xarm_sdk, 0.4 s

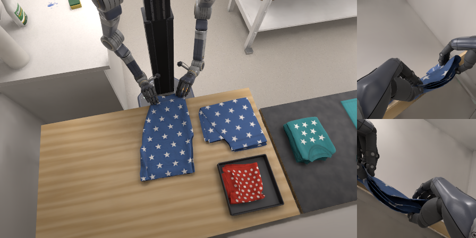R 293 -104 800, 94 19 -28, 27 6 96, 25, tips 15 23 124, 21 68 125, 4 59 126, -13 60 122, -28 90 109. L 273 29 806, 66 -56 -50, -38 32 -87, 0, tips 16 -38 125, 21 -50 126, 5 -50 127, -13 -47 122, -28 -49 109. Base. Camera 867 -123 1852, -39 10 -92, 23 97 1
right.set_servo_cartesian([293.2, -104.0, 800.3, 106.2, 0.2, 101.7])
right.set_gripper_position(222)
right.move_thumb(15.3, 23.5, 124.1)
right.move_index(20.8, 67.7, 125.2)
right.move_middle(3.8, 59.3, 126.4)
right.move_ring(-12.5, 60.0, 122.3)
right.move_little(-27.8, 90.1, 108.9)
left.set_servo_cartesian([272.9, 29.2, 806.2, -119.9, 0.1, -130.1])
left.set_gripper_position(0)
left.move_thumb(15.7, -37.6, 125.0)
left.move_index(21.3, -50.2, 125.6)
left.move_middle(4.6, -49.9, 126.8)
left.move_ring(-12.5, -47.1, 121.7)
left.move_little(-27.6, -49.2, 109.3)
base.move(0.0, 0.0, 0.0)

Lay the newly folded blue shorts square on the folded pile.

right.set_servo_cartesian([292.4, -104.3, 799.1, 106.4, 0.2, 101.7])
right.set_gripper_position(127)
right.move_thumb(15.4, 30.2, 124.4)
right.move_index(20.8, 61.4, 125.4)
right.move_middle(3.7, 56.7, 125.7)
right.move_ring(-12.7, 49.6, 121.7)
right.move_little(-27.6, 90.4, 109.0)
left.set_servo_cartesian([272.9, 29.1, 806.1, -120.0, 0.1, -130.1])
left.move_thumb(21.3, -80.2, 100.5)
left.move_index(18.2, -24.9, 112.5)
left.move_middle(5.1, -35.3, 117.9)
left.move_ring(-12.5, -46.9, 121.8)
left.move_little(-27.7, -49.4, 109.2)
base.move(-0.1, 0.1, 0.0)
